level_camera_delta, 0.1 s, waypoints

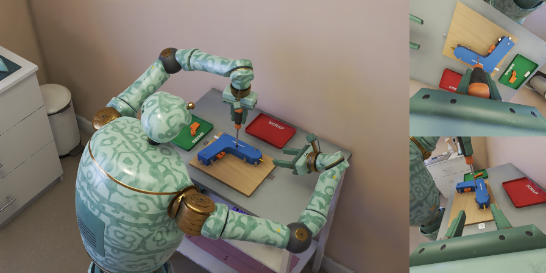R 263 1395 1313, -74 41 54, 59 1 80, 56. L 116 1316 1426, 0 100 -1, -92 0 40, 29. Base. Camera 1514, 0 70 71, 100 0 0

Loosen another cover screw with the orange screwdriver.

R501501501499501499500 L498504502501390500471 B501500499
